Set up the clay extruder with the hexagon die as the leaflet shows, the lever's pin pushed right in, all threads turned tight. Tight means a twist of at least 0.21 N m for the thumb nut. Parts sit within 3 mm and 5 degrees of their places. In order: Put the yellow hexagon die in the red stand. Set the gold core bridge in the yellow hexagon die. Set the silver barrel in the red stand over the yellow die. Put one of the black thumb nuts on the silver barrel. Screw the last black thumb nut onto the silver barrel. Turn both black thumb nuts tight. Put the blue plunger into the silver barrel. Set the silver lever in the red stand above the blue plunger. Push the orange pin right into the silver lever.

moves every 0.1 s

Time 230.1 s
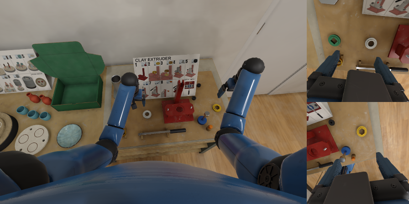C562 R605676356500600500600500499094e574641287 L475696353500600500600500499094e456647276

hold
B502496502
B507486506
B513472511
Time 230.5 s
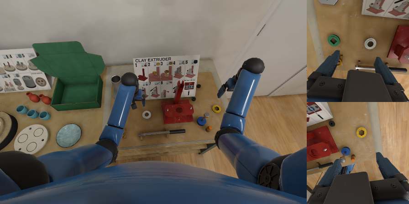C561 R606675357501600500600499499094e575642287 L476696354501600500600499499094e457647277

B518460515
B522452519
B525448520
B525449520
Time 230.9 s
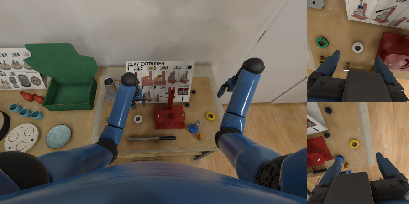C562 R604677356500600500600500499094e570641285 L475696353500600500600500499094e452647275

B522455518
B517464516
B511476511
B505490505
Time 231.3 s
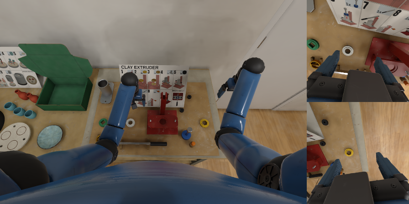C562 R604677356500600499600500499094e572641285 L475696353500600500600500499094e454647275

hold
hold
hold
hold
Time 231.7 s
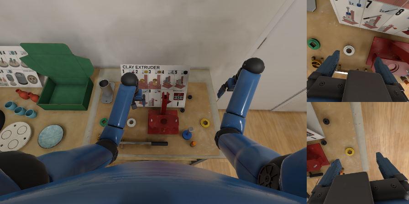C562 R605676357500600500600500499094e575642287 L476696354500600500600500499094e457647277

hold
hold
hold
R499499499
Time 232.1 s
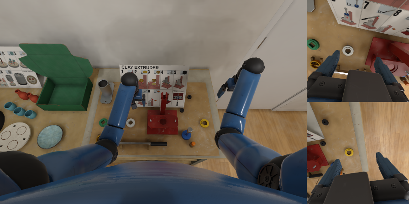C562 R604677356500600500600500499094e573641286 L475696353500600500600500499094e455647276

hold
R498499499 L498500499
R496508497502501500500 L492503493501496500500
R493519494503502499497 L484508485502490501500
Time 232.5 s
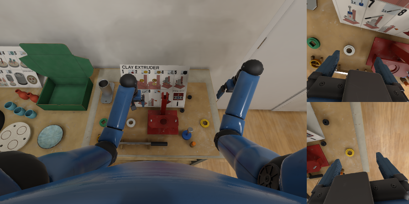C562 R603679355500600502600500498094e573642285 L473697351500600501600500504094e456648275

R488530488506504499500 L473513476503484502500
R484538484509506499489 L463515469504479503491
R482543482511507499500 L458517465505476503500
R481544481512508499484 L456518464507475503486
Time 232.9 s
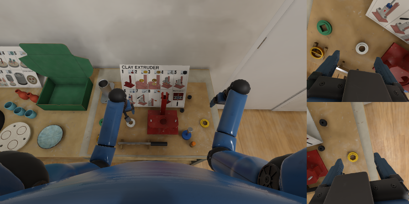C562 R597696349503599515599499489078e566649270 L457704338495600507593503536094e450652258

R481545482512509499500 L456518465507475503500
R483546484512509498500 L456519467506475503485
R485545486511508498500 L456520468505476504500
R487543487510506498500 L457521468505477504500
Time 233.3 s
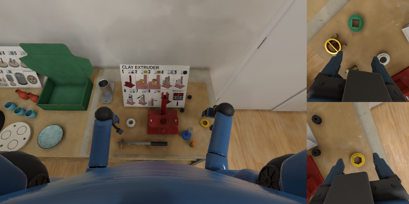C562 R589716342508595531597500476078e558652251 L438713323487598512574502568078e449652238

R490534491507504498500 L459521468504479503500
R494523494505503499500 L461521469503480503500
R498512497 L469518476503484502500
L480514485502490502500
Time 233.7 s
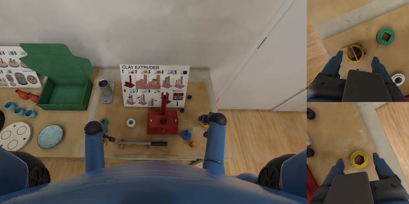C562 R587725340510593536596500473078e556652245 L423721311481597513553499585078e454650228

L490509493500495502500
R500500501 L496503498
L499500500500500500500
hold
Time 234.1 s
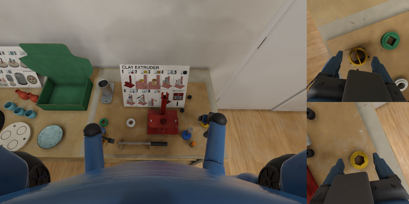C562 R587725340510593536596500473078e556652245 L421723310479597512550500586078e454650227

hold
R500505499
R500511500
R500513500
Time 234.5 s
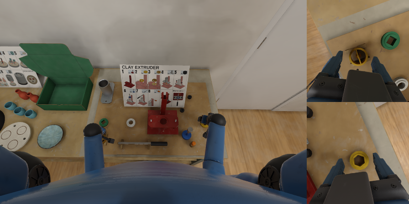C562 R587728340510593536596500473078e556652246 L421723310479597512550500586078e455650227

R500511500
R500509500
R501507500500500500460
R500505500500500500460
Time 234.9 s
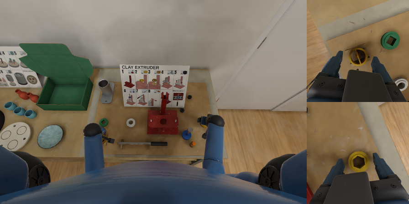C562 R587732340510593536596500473078e557652247 L421723310479597512550500586078e455650227

R500502500500500500460
R500501500
R500500500500500500460
R500500500500500500490
R500500500500500500490
R500500500500500500490
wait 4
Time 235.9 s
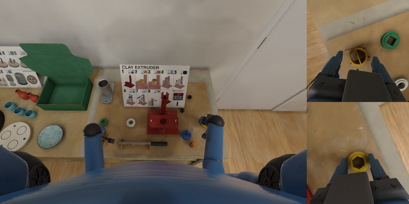C562 R587732340510593536596500473057e557652247 L421723310479597512550500586078e455650227

R495490499
R487479498500499500500
R474472498499497499500
R462470497498495499500
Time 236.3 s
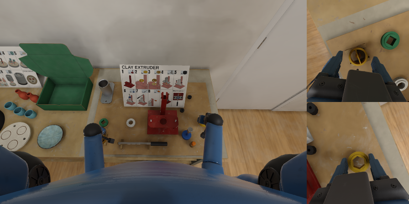C562 R581725339510593535597499475057e555652243 L421723310479597512550500586078e454650227

R455469497499495499500
R453469497499495500500
R453468499499494500500
R453469500500494501500
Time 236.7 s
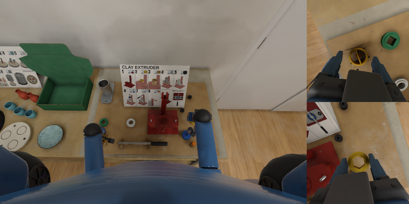C562 R564713338509593535598497482057e557652238 L421723310479597512550500586078e455650228

R451471502501495503500
R449474503502495504500
R446484501502494503500
R445495498501494502500
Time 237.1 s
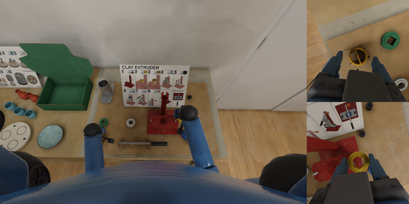C562 R539701338503593538600501491057e559652240 L421723310479597512550500586078e454650227

R447505496500494500500
R452511495500494499500
R466513495500496500500
R480513497499498500500
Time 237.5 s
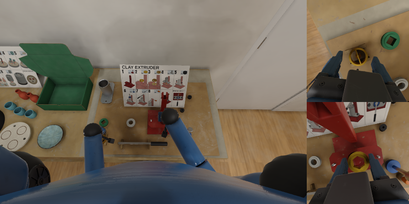C562 R520704336501592538600500498057e558652244 L421723310479597512550500586078e455650227

R491508499
R497502499500499500500
hold
hold
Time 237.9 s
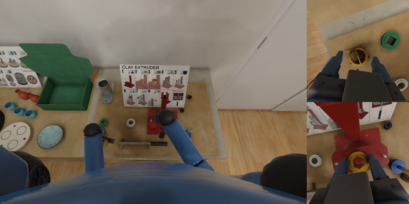C562 R517706336501593538600499500057e558652245 L421723310479597512550500586078e454650227

hold
hold
R501505501 L500506501
R501510501 L501512502500499500500
R501512500 L501513502
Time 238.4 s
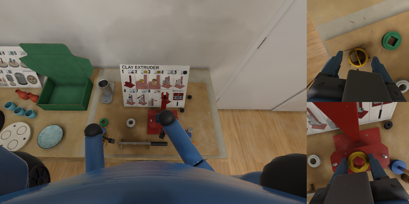C562 R517708336501593538600499499057e558652245 L421725310479597512550500587078e454650228

R501511500 L500510501
R500510500 L500508499
R500507500 L500507499500500500460
R500504499 L500505500500500500460
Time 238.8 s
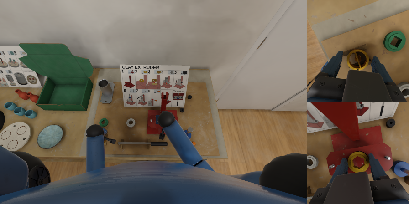C562 R518713336501593538600499499057e558652245 L421729311479597512550500587078e454650229

L500503500500500500460
hold
R500501500 L500500500500500500460
L500499500500500500490
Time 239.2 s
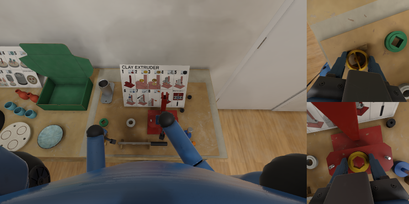C562 R517713336501593538600500499057e558652245 L421730311479597512550500587057e454650230

L500499500500500500490
L500499500500500500490
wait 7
L501499501
hold
hold
hold
R500501500500500500510
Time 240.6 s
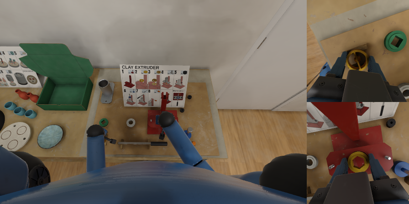C562 R517713336501593538600500499057e558652245 L421730311479597512550500587057e454650230

R500501500500500500509
hold
hold
R502493501500499500507 L501493500
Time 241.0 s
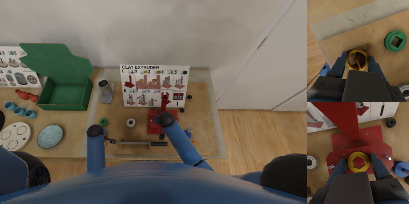C562 R518713336501593538600500500066e558652245 L421730311479597512550500587057e454650230

R506482502501498500500 L504483500
R517473505502497500500 L516476502
R531468510504494500496 L533475506
R542468515505492500483 L546477508
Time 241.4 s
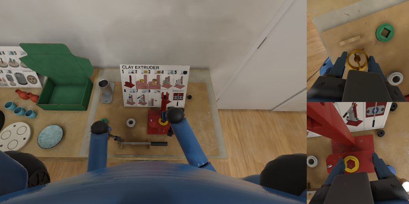C562 R527701340497591542600500507074e559652242 L432720313479597512550500587057e452650227

R548473516506492501500 L551479510
R551478518507492501478 L552480511
R553482519507493501500 L552480511
R552484519506494501500 L552480511
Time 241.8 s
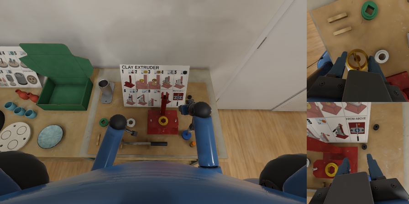C562 R550692347490586549598501518048e557652239 L454711317478597512550500587057e445651232

R549485517505494500500 L552479512
R542488514504495500500 L552479513
R531492511503497500500 L552480514500501499500
R518496506 L553485516
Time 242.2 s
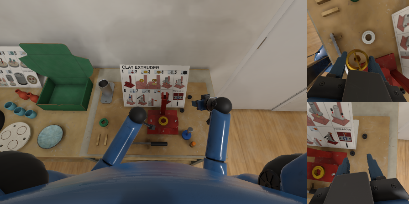C562 R566687353486584553597501525048e556652245 L476703323479597512550500586057e447652245

R507499502500500499500 L554491517
L554496517
R500499500 L554499516
L552502515
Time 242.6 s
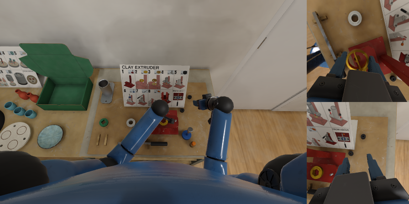C562 R567687353487584553597500525048e556652246 L497701329479597512550500586057e459651260

L550504515
L542505512
L529505508
L516503505
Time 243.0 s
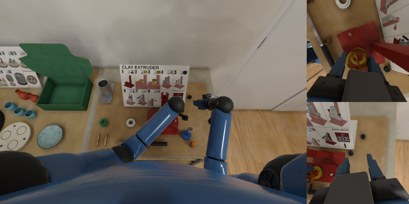C562 R567687353487584553597500525048e556652246 L515704334479597512550500586057e471647270

L506501502
hold
hold
hold
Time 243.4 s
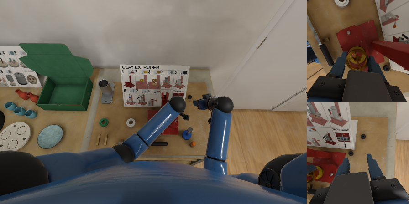C562 R567687353487584553597500525048e557652246 L517704335479597512550500586057e473646271

L499505500
L498510500
L498512500
L499511500
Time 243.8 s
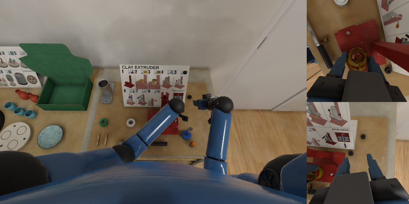C562 R567687353487584553597500525048e556652246 L516709335479597512550500586057e472646271

L500510500
L500509500
L500505500
L500502500
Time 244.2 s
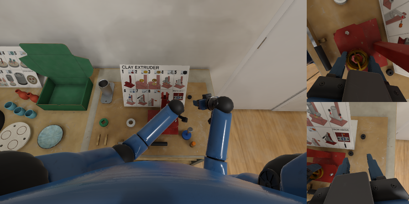C562 R567687353487584553597500525048e556652246 L516712335479597512550500586057e472646272

hold
hold
L500499500
hold
hold
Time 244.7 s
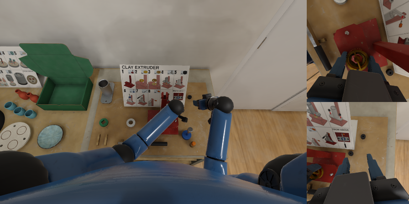C562 R567687353487584553597500525048e556652246 L516712335479597512550500586057e472646271

hold
L500500500500500500510
L500500500500500500509
hold
hold
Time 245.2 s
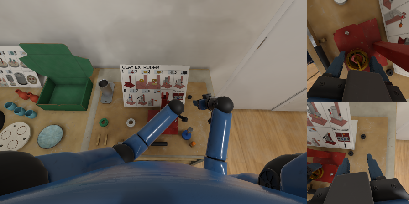C562 R567687353487584553597500525048e556652246 L516712335479597512550500586067e472646272

L499495499500500500507
L498484498
L490475496500499499510
L473471491500497498500
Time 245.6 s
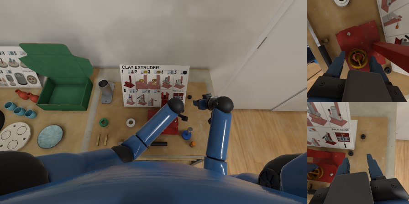C562 R567687353487584553597500525048e556652246 L515707335480597512550499586066e470647270

L457472490499494498513
L449475497499493498500
L448479508499493498504
L450482520499494499500
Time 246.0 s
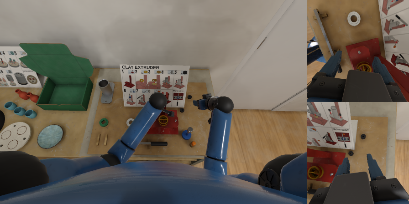C562 R567687354487584553597500525048e557652246 L494694334483598510542498591084e460650263

L455484531499495499503
L459486539500495499500
L461486543500495500503
L461486543500495500500
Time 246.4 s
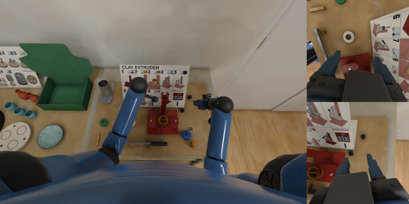C562 R567687353487584553597500525048e556652246 L476688349484598508535498594090e458649272

L461485542500494499500
L461484541500494498500
L460483540500494498504
L459483538500494498500
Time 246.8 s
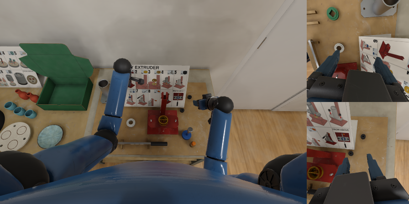C562 R567687353487584553597500525048e556652246 L459681367487599506526498597094e455643287

L459482536499493498500
L458481535499493498500
L457480533500493498500
L456480532500493498500
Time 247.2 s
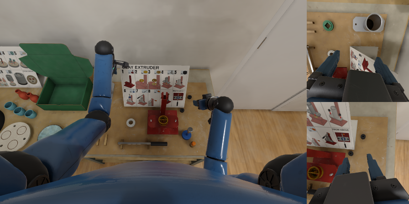C562 R567687353487584553597500525048e556652246 L440673382490599503516499599094e448633303

L457480530499493497500
L458481528499492497500
L463485525500493498500
L472490518500495499500
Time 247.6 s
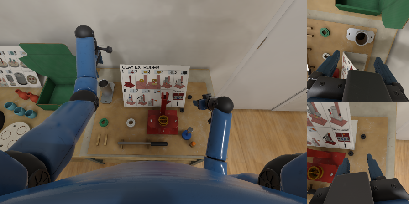C562 R567687353487584553597500525048e557652246 L422666395494600501505500600094e438619317

L483494510500497499500
L493497505
hold
hold
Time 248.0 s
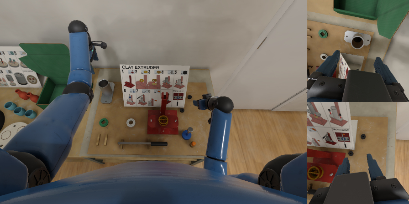C562 R567687353487584553597500525048e557652246 L417664398495600500502500600094e435615320

hold
hold
hold
hold
L499500499
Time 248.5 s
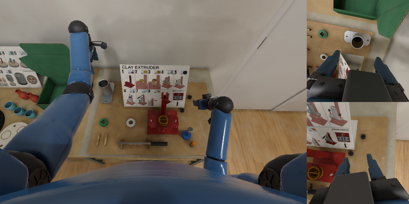C562 R567687353487584553597500525048e556652246 L417664398495600500502500600094e435615320

hold
L500500500
hold
hold
R500502500 L500502500
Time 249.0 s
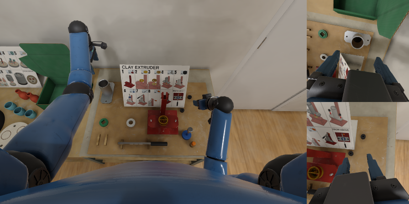C562 R567687353487584553597500525048e556652246 L417664398494600500502500600094e435615320

R500508500e500508500 L500508500e500508500
R500514499e500516500 L500514499e500516500
R500520499e500520500 L500520499e500521500
R500524500e500520499 L500524500e500521500
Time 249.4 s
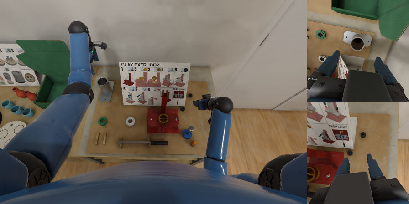C562 R567688353487584553597500525048e556651246 L417665398495600500502500600094e435614320

R500525500e500520499 L500525500e500521500
R500521500e500520500 L500521500e500520500
R500519500e500520500 L500518500e500520500
R500519500e500520500 L500519500e500520500
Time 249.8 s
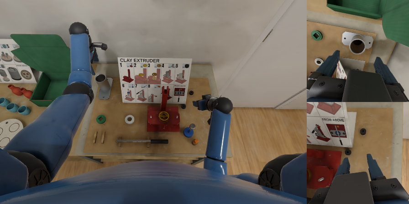C562 R567689353487584553597500525048e556651246 L417666398495600500502500600094e435614320

R500520499e500520500 L500520500e500520500
R500520500e500520500 L500520500e500520500
R500520500e500520500 L500519500e500520500
R500519500e500520500 L500518500e500520500
